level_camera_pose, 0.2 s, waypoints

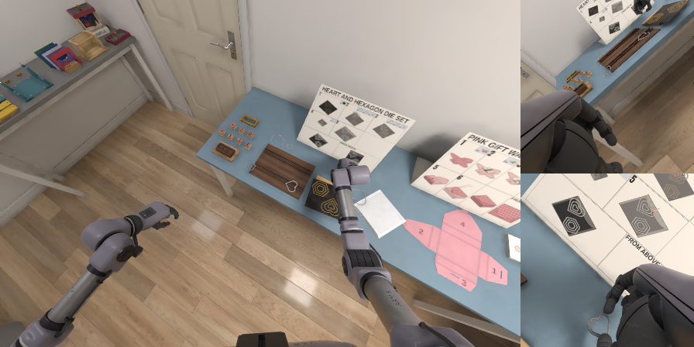R 398 804 366, 0 100 -1, 37 1 93, 13, tips 15 26 108, 22 65 110, 5 43 68, -12 41 60, -27 39 55. L -349 694 113, 0 100 0, -60 0 -80, 9, tips 15 -29 124, 22 -63 126, 5 -43 74, -11 -40 66, -27 -37 59. Base. Head -3 66. Camera 831, 0 91 41, 100 0 0
R600701341500600499537501593013t500500500i500500500m500500500r500500500l500500500 L413673278500600500440500420009t500500500i500500500m500500500r500500500l500500500 B500500500 E500500

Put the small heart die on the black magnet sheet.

R599700340500600499532501595000t501503499i500498499 Ll500499499 E499500
